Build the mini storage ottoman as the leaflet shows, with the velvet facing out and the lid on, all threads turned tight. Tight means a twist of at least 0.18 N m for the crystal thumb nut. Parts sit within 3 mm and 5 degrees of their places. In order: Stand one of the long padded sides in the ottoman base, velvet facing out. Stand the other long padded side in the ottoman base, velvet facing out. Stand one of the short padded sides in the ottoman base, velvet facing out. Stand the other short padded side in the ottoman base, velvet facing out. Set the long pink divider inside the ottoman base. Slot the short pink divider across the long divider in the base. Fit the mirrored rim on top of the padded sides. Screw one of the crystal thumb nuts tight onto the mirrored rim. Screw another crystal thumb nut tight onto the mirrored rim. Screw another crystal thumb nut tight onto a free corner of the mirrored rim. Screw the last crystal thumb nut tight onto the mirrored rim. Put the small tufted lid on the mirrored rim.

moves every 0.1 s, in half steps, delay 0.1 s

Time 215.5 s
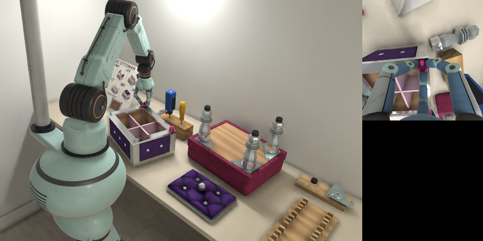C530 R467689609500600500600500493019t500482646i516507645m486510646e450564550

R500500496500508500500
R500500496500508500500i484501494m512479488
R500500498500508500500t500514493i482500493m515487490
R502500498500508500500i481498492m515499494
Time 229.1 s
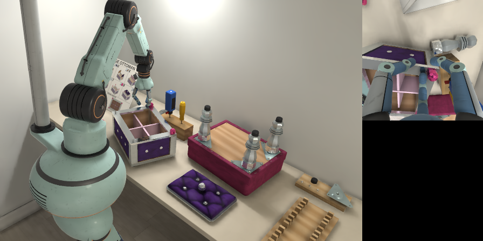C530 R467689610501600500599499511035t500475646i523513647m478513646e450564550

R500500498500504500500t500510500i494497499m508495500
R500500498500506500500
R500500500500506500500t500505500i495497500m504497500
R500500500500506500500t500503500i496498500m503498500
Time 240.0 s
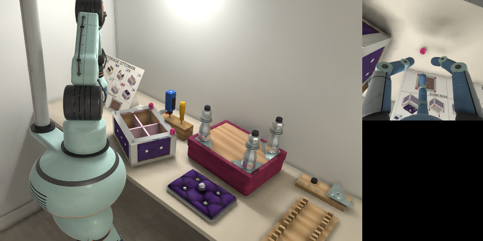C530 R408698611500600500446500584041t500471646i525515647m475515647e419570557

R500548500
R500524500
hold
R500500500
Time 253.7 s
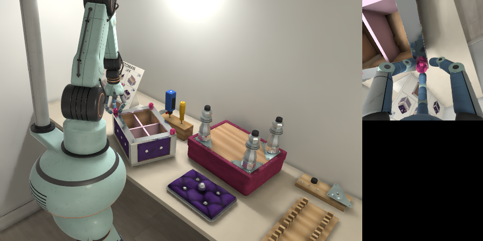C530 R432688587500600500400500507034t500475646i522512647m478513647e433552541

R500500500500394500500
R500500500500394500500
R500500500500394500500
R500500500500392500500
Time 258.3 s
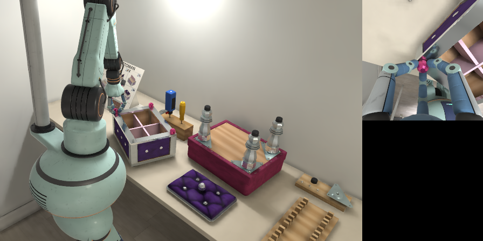C530 R433689587500600500547500412019t500482646i516509646m486509646e433552541

R500498502500522500500
hold
hold
R500498502500496500500t500509496i488492493m510493494
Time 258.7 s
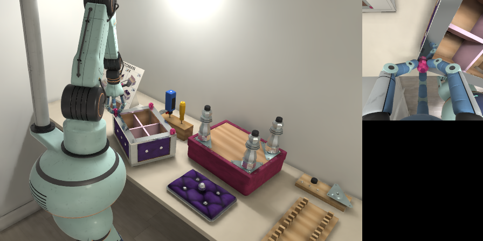C530 R433689587500600500530500405019t500482646i516509646m486509646e433552541

R500498502500486500500t500503499i496497498m504498498
R500498500500450500500t500499500i501500500m499501500
R500500500500412500500t500497500i503501500m498502500
R500500500500396500500t500495500i505501500m496502500
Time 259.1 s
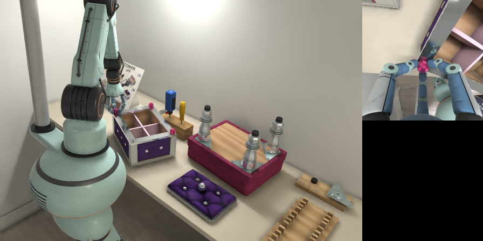C530 R433689587500600500554500416023t500481646i517511647m484510647e433552541

R500500500500392500500t500494500i505501500m494504500
R500500500500394500500t500496500i503502500m494503500
R500500500498392500500i501501500m497502500
R500500500498392500500m499500500
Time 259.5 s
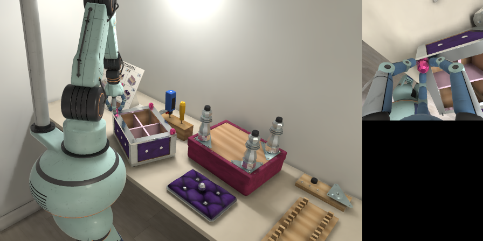C530 R433689587500600500598500481034t500475646i522512647m478513647e433552541

R500500500500394500500
R500500500500394500500
R500500500500392500500
R500500500498392500500
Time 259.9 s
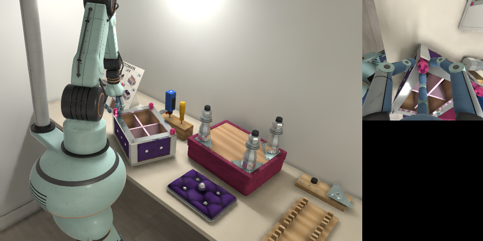C530 R433689587501600500581500559034t500475646i522512647m478513647e433552541

R500500500498394500500
R500500500500394500500
R500500500500394500500
R500500500498394500500
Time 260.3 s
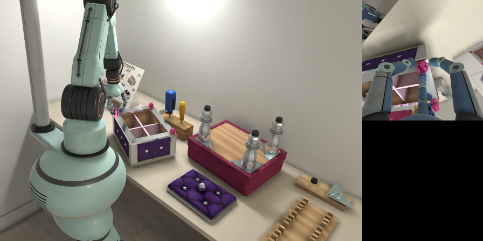C530 R433689587501600500513500599034t500475646i522512647m478513647e433552541

R500500500498392500500
R500500500500392500500
R500500500500392500500
R500500500498394500500
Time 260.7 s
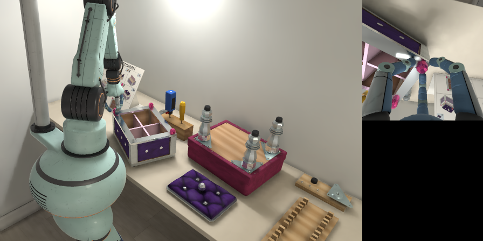C530 R433689587500600500437500578034t500475646i522512647m478513647e433552541

R500500500498392500500
R500500500500394500500
R500500500500396500500
R500500500500394500500
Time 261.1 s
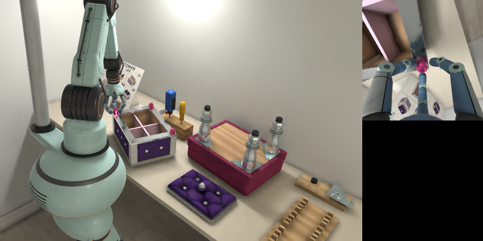C530 R433689587500600500400500506034t500475646i522512647m478513647e433552541

R500500500500394500500
R500500500500394500500
R500500500498394500500
R500500500498394500500
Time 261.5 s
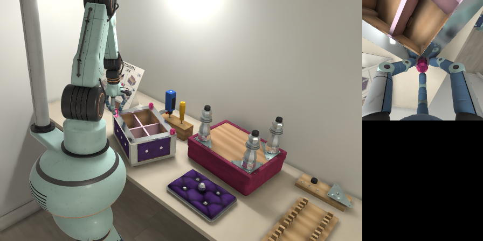C530 R433689587500600500427500432034t500475646i522512647m478513647e433552541

R500500500500400500500
R500500500500438500500
R500500500500478500500
hold
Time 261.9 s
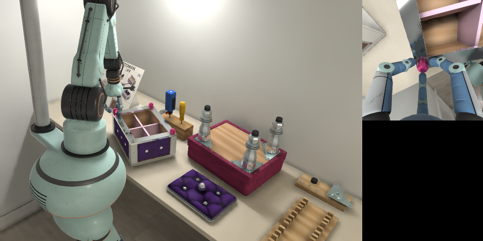C530 R432689587500600499476500403034t500475646i522512647m478513647e433552541

hold
R500500500500504500500t500505501i495497500m505497500
R500500500500506500500t500510501
R500500500500506500500t500505500i495497500m505497500
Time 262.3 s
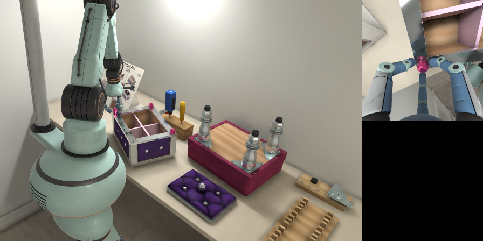C530 R432689587500600500475500403030t500477647i520511647m480512647e433552541

R500500500500506500500t500503500i495497500m505497500
R500500498500508500500t500505498i496498498m503498498
R500500500500514500500t500510496i491495495m508495495
R500500500500548500500t500512495i488494493m510494494
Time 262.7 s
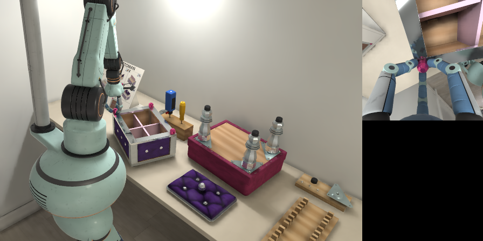C530 R433689587500600500469500405022t500481647i517509647m484509646e433552541

R500500500502586500500
R500498498502604500500t500511495i488494494
R500498498500606500500t500512494i487493493m511492494
R498500500500606500500t500514493i486492492m513491493
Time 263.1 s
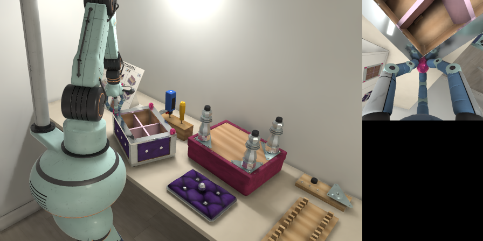C530 R433689587500600500419500442020t500482647i516509646m485509646e433552541

R498498500500606500500t500515493i485491492m514491492
R498498498500604500500
R498498498500606500500i485492492
R498498500500606500500m513490492
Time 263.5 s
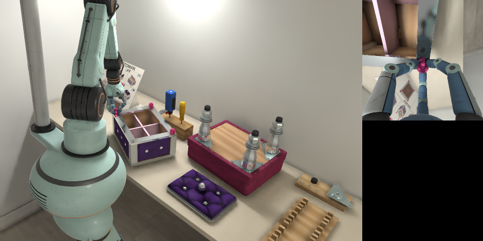C530 R433689587501600500402501519020t500482647i516509646m485509646e433552541

R498498500500606500500
R498498500502606500500
R498498500502606500500
R498498500502606500500
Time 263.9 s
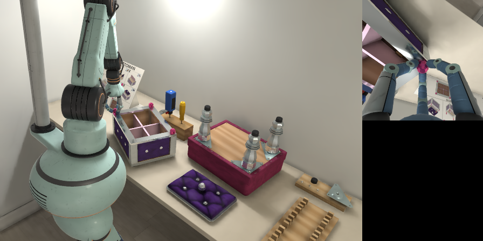C530 R433689587501600500446501584020t500482647i515509646m484509646e433552541

R498498500500606500500
R498498500500608502500
R498498500502606500500
R498498500502606500500
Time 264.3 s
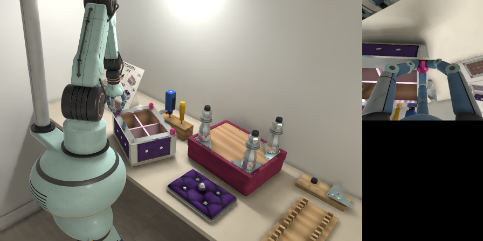C530 R433689587500600499524501597020t500482647i515510646m484509646e433552541

R498498500502606500500
R500498500502606500500
R500498500500608500500
R500498500500608500500
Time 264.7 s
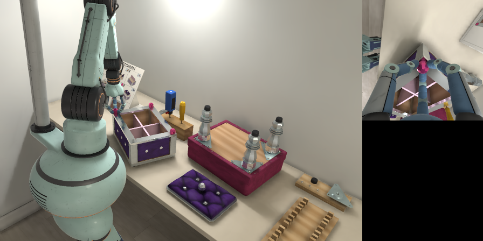C530 R433689587501600500586500550020t500483647i515510646m484509646e433552541

R500498500502606500500
R500498500502604500500
R500498500500606500500
R500498500500604500500
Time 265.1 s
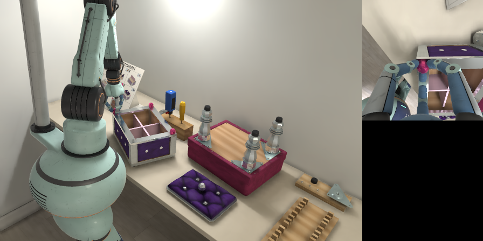C530 R433689587500600500596500472020t500483647i515510646m484509646e433552541

R500498500502606500500
R500498500502606500500
R498498500500600500500
R498498500500560500500
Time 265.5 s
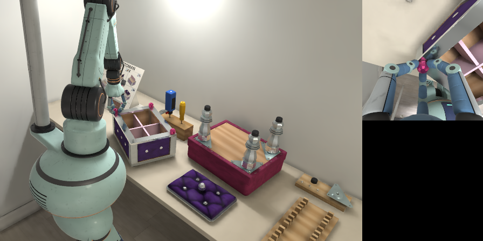C530 R433689587500600500547500412020t500483647i515510646m484509646e433552541

R500498498500522500500
hold
hold
R498498500500496498500t500511495i489493494m510492494
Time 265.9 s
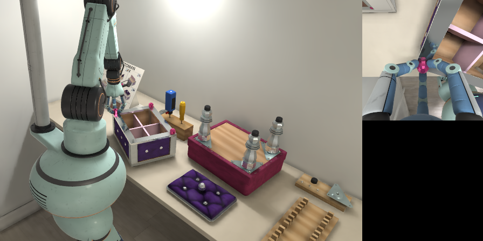C530 R433689587500600500530500404020t500483647i516509646m485509646e433552541

R498498500500486498500t500504498i496497498m503497498
R500496500500452500500t500499500i501500500m499501500
R500498500498416500500t500497500i503501500m497502500
R500498500498400500500t500495500i504502500m496503500
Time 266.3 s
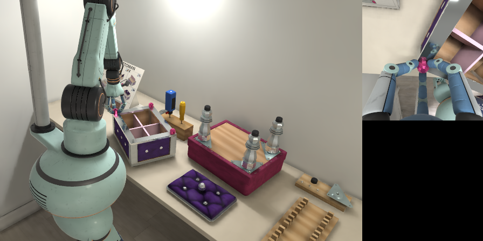C530 R433689587501600500554500416023t500481647i517511647m483510646e433552541

R500500500500398500500t500493500i505502500m495503501
R500500500500396500500t500495500m497501501
R500500500498398500500t500498500i502500500
R500500500498398500500m499500500
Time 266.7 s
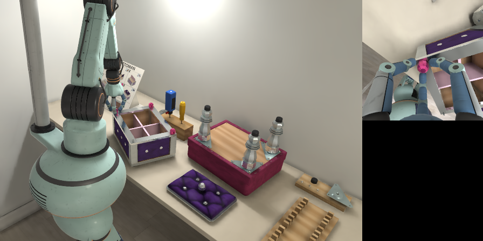C530 R433689587501600500597499478034t500474647i522513647m479512647e433552541

R500500500500396502500
R500500500500396502500
R500500500498396500500
R500500500498396500500
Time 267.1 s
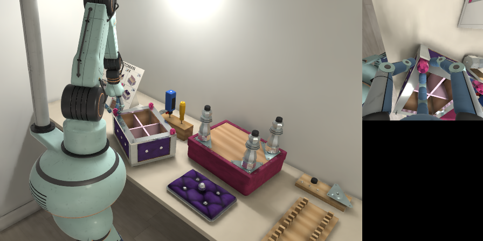C530 R433689587500600500585500553034t500475647i522512647m478512647e433552541

R500500500500396500500
R500500500500398500500
R500500500500396500500
R500500500500396500500
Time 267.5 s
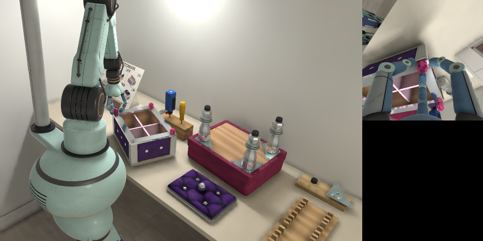C530 R432689587500600500522500598034t500475647i522512647m478513647e433552541

R500498500500396500500
R500498500498396500500
R500500500498398500500
R500502500500396500500
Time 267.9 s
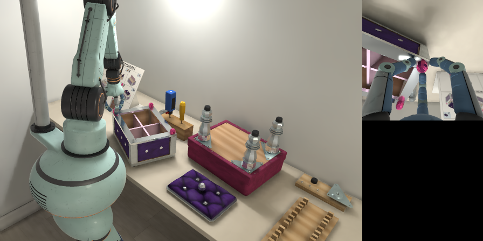C530 R433688587500600500446500584034t500475647i522512647m478513647e433552541

R500500500500396500500
R500500500500398500500
R500500500500396500500
R500500500500396498500
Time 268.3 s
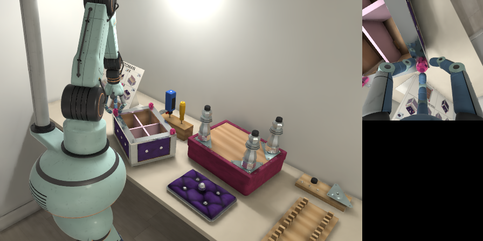C530 R433689587500600500402500521034t500475647i522512647m478513647e433552541

R500500500500406498500
R500500500498440500500
hold
R500500500500498500500
